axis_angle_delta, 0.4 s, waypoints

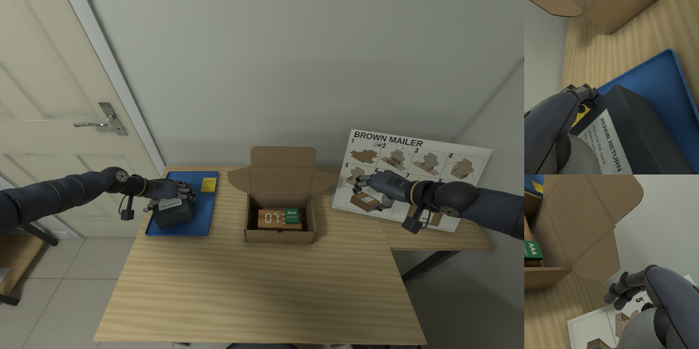R 509 -308 191, 27 4 -96, 75 61 24, 50, tips 15 14 124, 24 79 125, 6 79 125, -10 40 66, -21 39 59. L 573 322 64, 16 12 -98, -36 93 6, 96, tips 15 32 110, 21 -124 112, 4 -125 114, -13 -125 109, -29 -121 88. Base. Head 0 48. Camera 129 0 716, 67 0 -74, 0 -100 0

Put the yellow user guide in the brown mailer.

right position: 0.0 0.0 0.0; gripper: 5.0; thumb: 0.0 0.0 0.0; index: 0.0 0.0 0.0; middle: 0.0 0.0 0.0; little: 0.0 0.0 0.0
left position: 0.0 0.0 0.0; rotation: 0.19 -0.69 0.70 0.2; thumb: 0.0 0.2 -0.2; index: 0.0 0.7 0.5; middle: 0.0 2.1 1.2; ring: 0.0 2.1 1.2; little: 0.1 1.7 1.4
head: -0.1 0.1
